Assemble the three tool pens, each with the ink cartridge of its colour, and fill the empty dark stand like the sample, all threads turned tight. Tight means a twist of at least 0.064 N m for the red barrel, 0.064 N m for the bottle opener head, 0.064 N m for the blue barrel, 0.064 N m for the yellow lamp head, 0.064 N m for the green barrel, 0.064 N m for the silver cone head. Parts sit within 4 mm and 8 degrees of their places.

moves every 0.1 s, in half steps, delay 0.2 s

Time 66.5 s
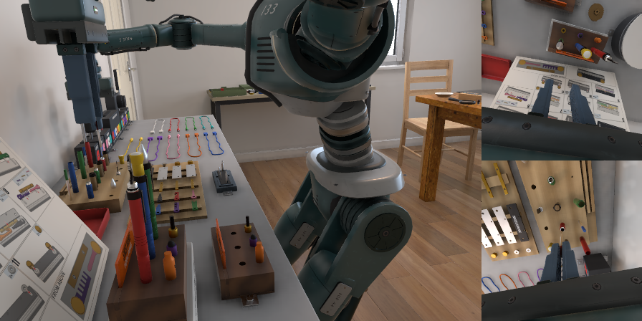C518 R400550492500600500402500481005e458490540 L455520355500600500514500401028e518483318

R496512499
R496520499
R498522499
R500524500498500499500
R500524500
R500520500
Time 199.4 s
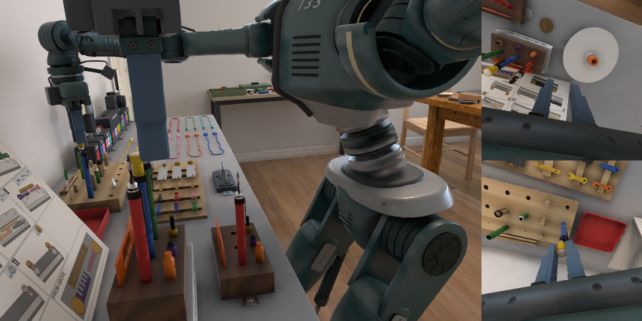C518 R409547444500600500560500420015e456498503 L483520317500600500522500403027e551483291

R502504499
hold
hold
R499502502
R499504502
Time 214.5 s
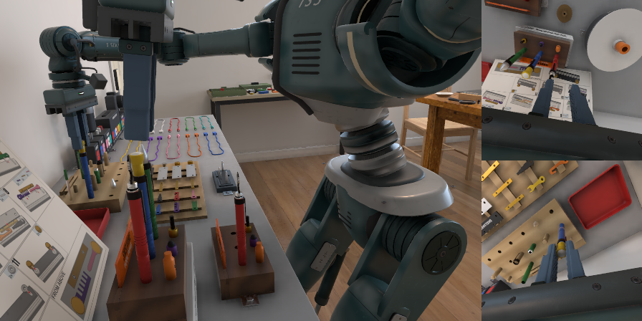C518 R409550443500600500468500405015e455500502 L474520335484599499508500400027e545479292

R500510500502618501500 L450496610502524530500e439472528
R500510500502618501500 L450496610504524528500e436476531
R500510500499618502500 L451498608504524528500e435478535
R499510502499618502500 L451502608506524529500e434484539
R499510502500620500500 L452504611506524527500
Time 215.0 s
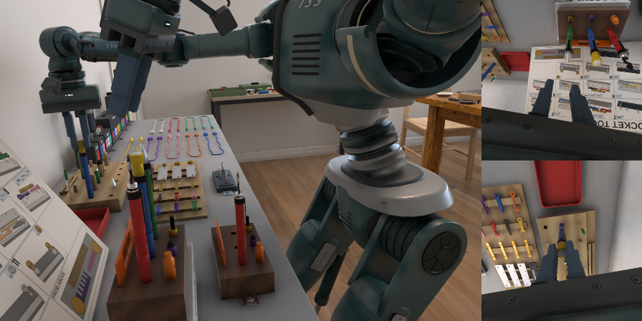C518 R410550443500600500401500483015e455501502 L461519364460591506486500401027e529472299

R499510502502620501500 L453512609507524525500
R500510500502618501500 L453518609509524526500
R500510500502618501500 L453524607511522526500
R500510500500618500500 L453528607511522526500e432524553
R500510500500618500500 L454532605511522524500e436532554
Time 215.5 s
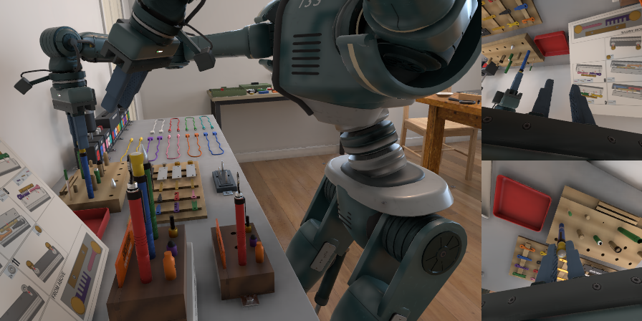C518 R410550443500600500439500579015e456502502 L449522394442578522465500406027e510470311

R499510502502618501500 L454534603511522524500e438546554
R500510500502618501500 L452542598512520522500e442556554
R500510500502618501500 L448552589511516518500e448564555
R500510500502620501500 L445568573507512511500e455572553
R499510502500620500500 L442578560504508507500e463572554
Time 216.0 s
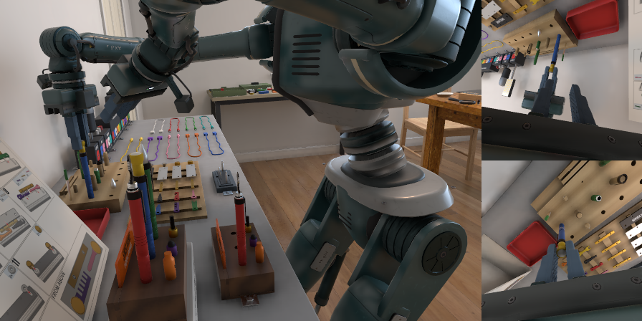C518 R410550443500600500550500586015e455504502 L436534424433561543446500416027e490484329

R500510500499618502500e501506502 L440586547
R502510501502618501500e501498502 L443588537
R500510500502618501500e502502501 L452574527
R500510500500610500500 L466558517
R500510500500570500500 L479530506
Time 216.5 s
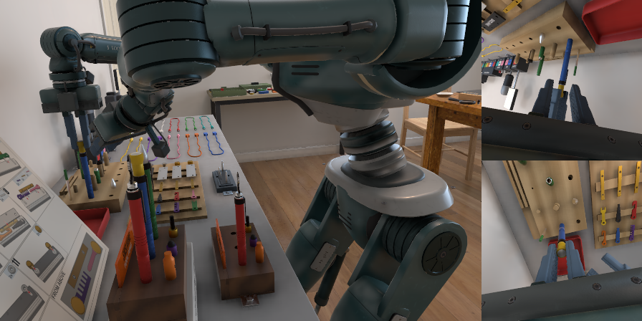C518 R410550443500600500600500506015e456504502 L423553436433558547443500418027e483498340

R500510500500528500500 L492512500
hold
hold
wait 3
L496502501
hold
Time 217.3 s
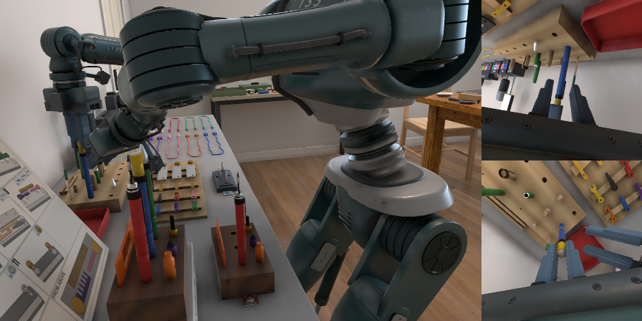C518 R410550443499600500594500465015e456505502 L420558437433558546443500418027e482503345

hold
hold
R499504502501500498510
R499502502501492498500
R500500500500450500500
R500498500500406500500
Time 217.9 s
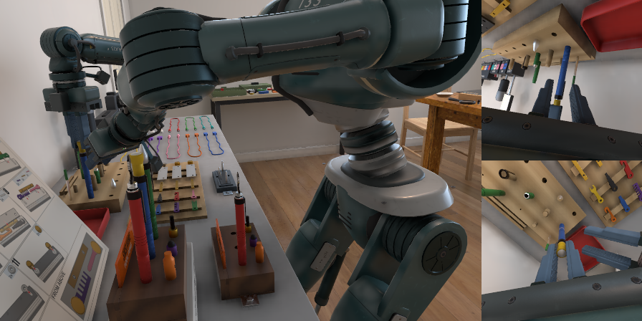C518 R410550443500600500594500466020e456505502 L419559438433558546443500418027e482503345

R500498500500386500500
R500500500499382498500
R500500500499380498500
R500500500500380500500
R500500500500380500500
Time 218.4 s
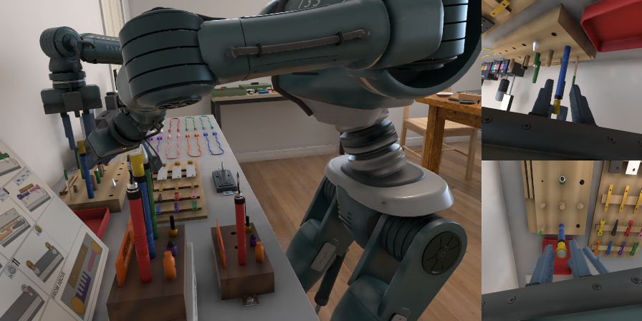C518 R410550443500600500585500552025e456504502 L419559438433558546443500418027e482503345

R500500500501380498500
R500500500501380498500
R500500500498380499500
R500500500498382499500
R500500500501382498500
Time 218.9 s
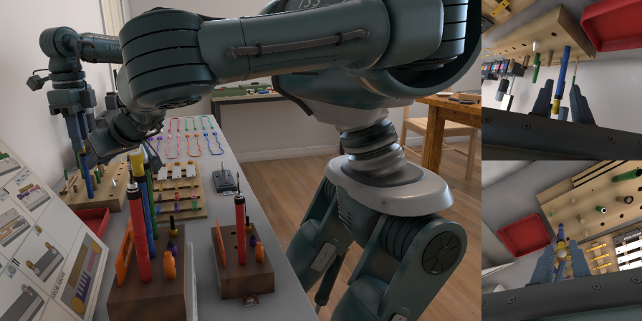C518 R410550443500600500491500600025e455503502 L419559437433558546443500418027e482503345

R500500500501380498500
R500500500499380498500
R500500500498380499500
R500500500498380499500
R500500500500380500500
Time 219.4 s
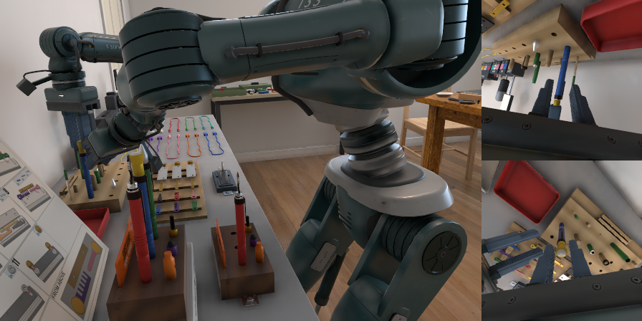C518 R410550443500600500407500537025e455502502 L419559438433558546443500418027e482503345

R500500500501380498500
R500500500501380498500
R500500500499380498500
R500500500498382499500
R500500500500382500500
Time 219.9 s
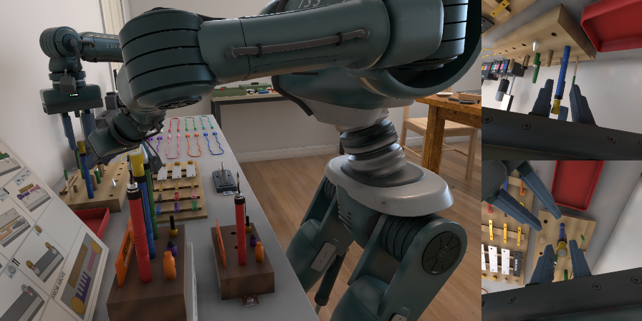C518 R410550443500600500426500433025e455501502 L419559438433558546443500418027e482503345

R500500500501380498500
R500500500501380498500
R500502500499380498500
R500502500499388498476
R499500502500430500500
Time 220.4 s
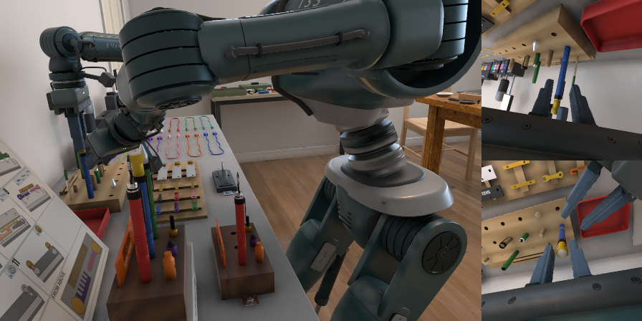C518 R410550443500600500526500404025e455501502 L419559437433558546443500418027e482503345

R500500500500474500500
R500500500500496500500
R500498500
R500490500 L491506503
R500480500 L483514509
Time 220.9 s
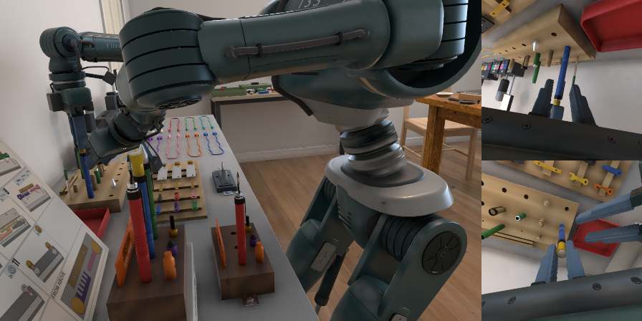C518 R410550443500600500564500423015e456501502 L419559438433558546443500418027e482503345

R500466500 L477520514
R500454500 L476520516
R500458500 L476520518
R500470500 L476522518
R500484500 L477518514
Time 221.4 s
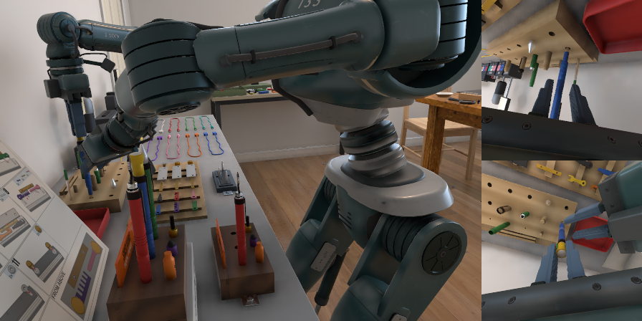C518 R410542443500600500564500423015e455498502 L414563441433558546443500418027e481506350

L483514509502500501500
L489510507
L494506507
hold
hold
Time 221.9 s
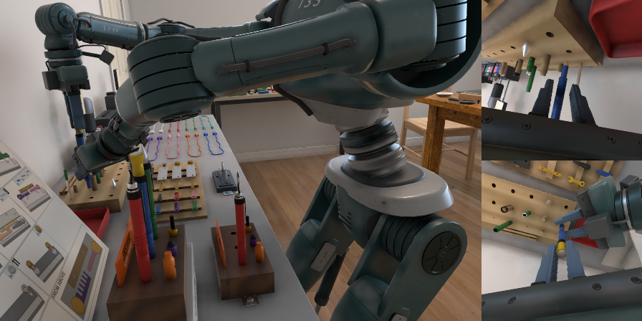C518 R410539443500600500564500423015e455496502 L410567444433557547443501418027e480509355

hold
hold
hold
hold
R500498500
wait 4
L499500502500500500473
hold
hold
hold
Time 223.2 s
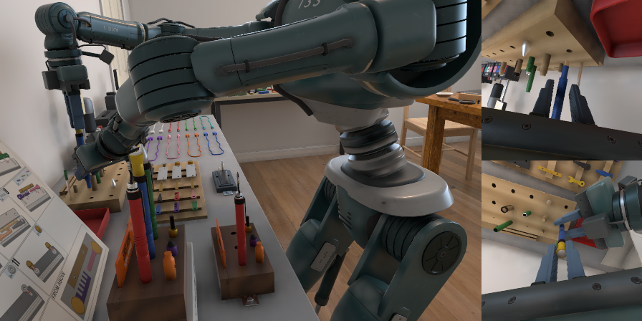C518 R410539443500600500564500423015e455496502 L409567444433557547443500418016e480509356

hold
hold
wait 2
R500500500500514500500
R500500500500530500500
R500500500500548500500e500492500
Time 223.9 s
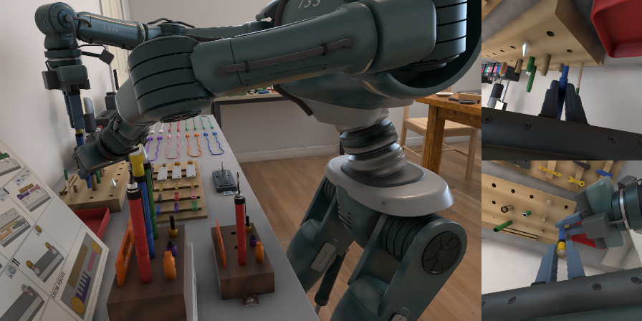C518 R410539443500600500563500422015e455496502 L409567444433557547443500418012e480509356

R500500500501564502500
R500500500501586502500 L500498500
R500500500499602502500
R500500500499610502500
R500500500500610500500
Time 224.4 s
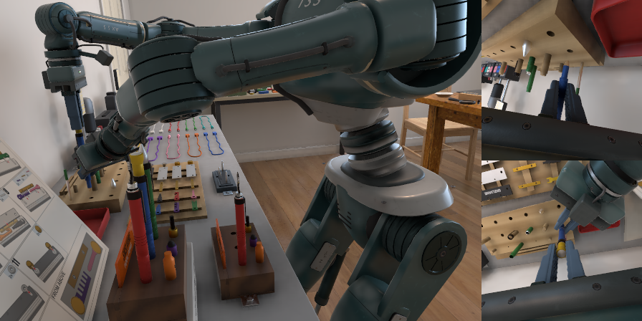C518 R410539443500600500508500400015e455495502 L409567444433557547443500418012e480509356

R500502500500610500500
R500502500501610502500
R500500500501612502500
R500500500500612500500
R500502500500610500500
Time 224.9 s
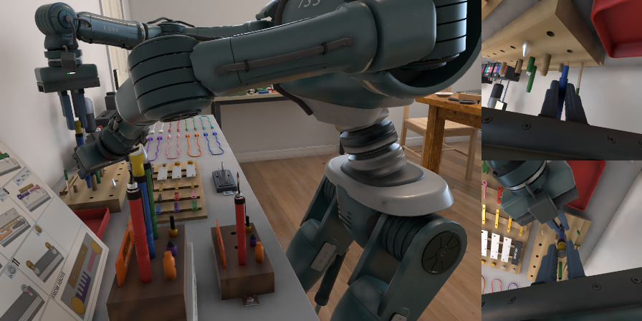C518 R410539443500600500413500450015e455495502 L409567444433557547443500418012e480509356

R500502500499610502500
R500502500501612502500
R500502500502612501500
R500502500499610502500
R500500500499604502500
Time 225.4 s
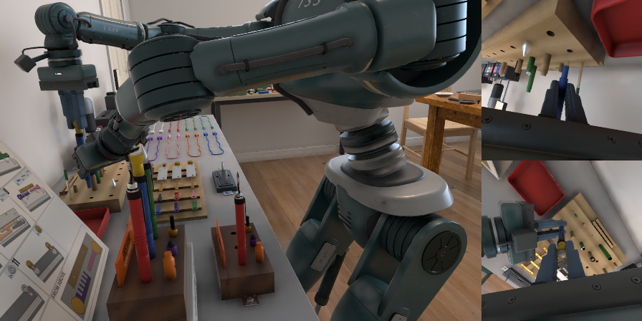C518 R409539443500600500408500539015e455496502 L409567444433557547443500418012e480509356

R501500502500566500500
R500502500500524500500
R500502500
hold
R500500500502506501500
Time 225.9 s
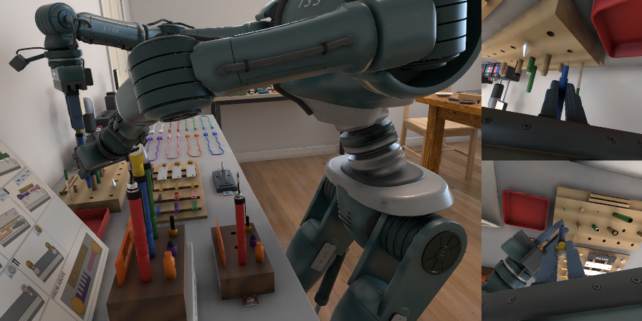C518 R409539443500600500446500584015e455496502 L410567444433557547443500418012e480509356

R500500500502536501500
R500502500500562500500e499494502 Le501500498
R500502500500546500500
R500500500500518500500
hold
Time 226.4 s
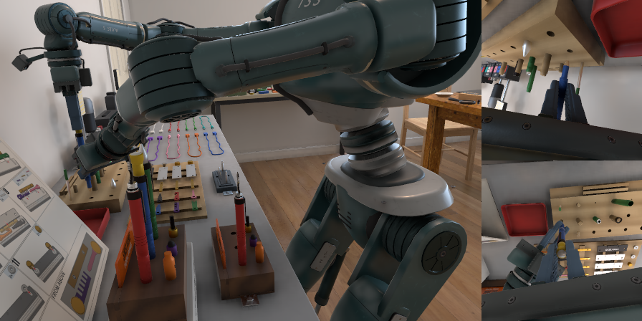C518 R409539443500600500474500596015e455495502 L410567444433557547443500418012e480509356

hold
L500500500500498500515
hold
hold
hold
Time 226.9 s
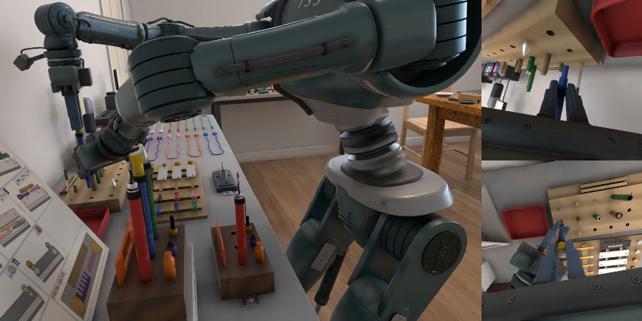C518 R409539443500600500475500597015e455495502 L409567444432557547444500417019e480509356

R500500500
hold
L504498499
L521484487
L537468474
L554452458498500499500
L567444449
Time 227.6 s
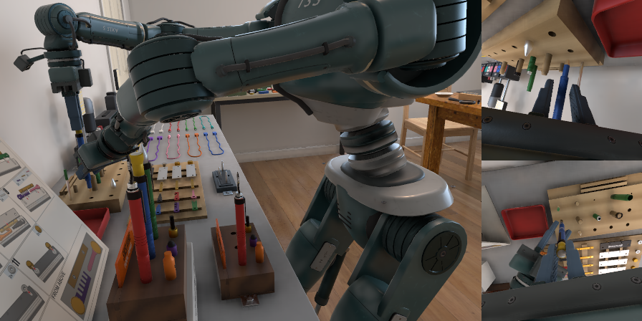C518 R409539443500600500475500597015e455495502 L411566444432557547443500417027e480508354

L568438441497496495500
L562436433496492493500
L554436424493490489500
L549438419492486485500
L544438415491484483500
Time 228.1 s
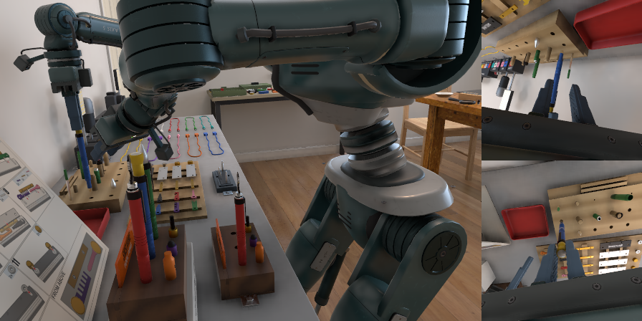C518 R409539443500600500475500597015e455495502 L429549427433561542447500415027e487493332

R502496501502498501500 L541438412489482480500
R507474498502484501500 L540438410489482480500
R516450490500466500500 L540440410491482481500
R538436472500448500500 L542440408492480479500
R560438453500434500500e501458490 L542444408492480477500
